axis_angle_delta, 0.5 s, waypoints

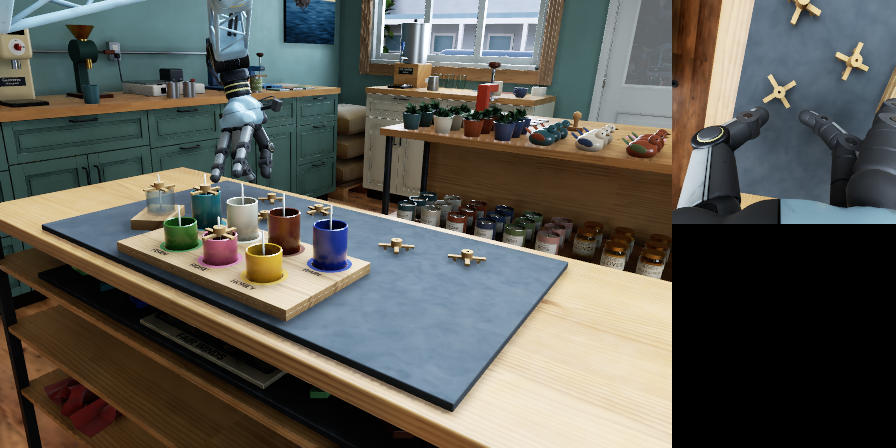R 862 200 85, 1 -29 -96, -98 -20 5, 40, tips 0 -33 176, 30 123 158, 0 31 178, -30 122 159. Camera -6 -642 365, 77 54 -32, 58 -81 3

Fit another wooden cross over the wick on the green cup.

position: 1.1 -2.8 -0.9; rotation: 0.80 0.06 -0.60 17.7; gripper: 4.0; thumb: 0.0 0.0 0.0; index: 0.0 0.1 0.0; middle: 0.0 0.0 0.0; ring: 0.0 0.3 -0.3
